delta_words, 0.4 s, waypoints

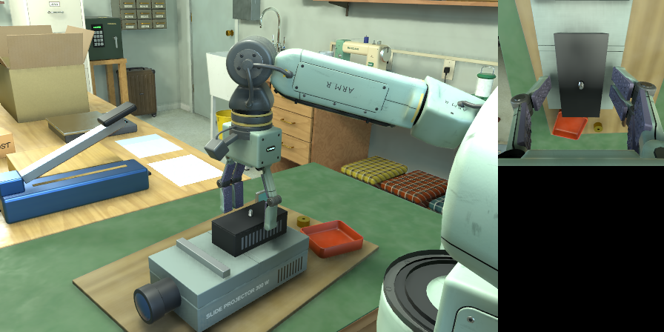R 8 338 663, 0 100 0, -68 0 73, 80. Base. Camera 471, 1 36 93, 100 -2 0

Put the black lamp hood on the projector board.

R down 15 B500500500
